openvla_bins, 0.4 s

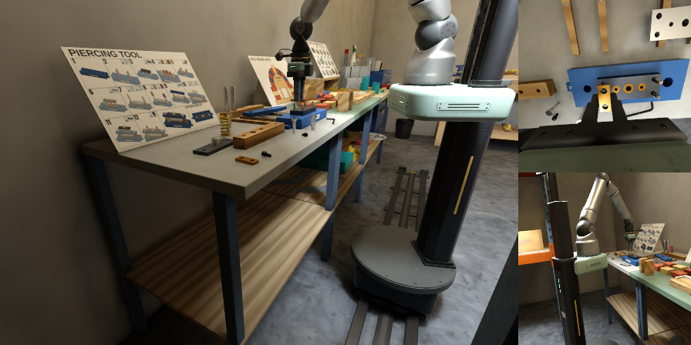R 146 -276 940, 2 93 37, 53 -33 78, 21. Base. Camera 1020, -3 -93 -38

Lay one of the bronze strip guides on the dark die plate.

128 139 132 128 129 126 35 128 128 128
